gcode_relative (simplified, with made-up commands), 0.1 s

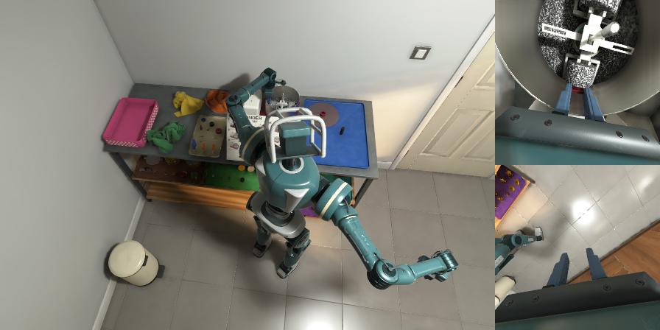R 150 -675 148, 0 0 -100, 10 -99 0, 33. L 498 507 161, 0 1 -100, -82 -57 -1, 23. Base. Camera -551 -344 1578, 36 38 -85, 67 -74 -4

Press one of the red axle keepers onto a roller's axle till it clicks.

T2 G91 G1 X-0.9 Y0.0 Z-1.0 A0.0 B0.0 C0.0 S0.0
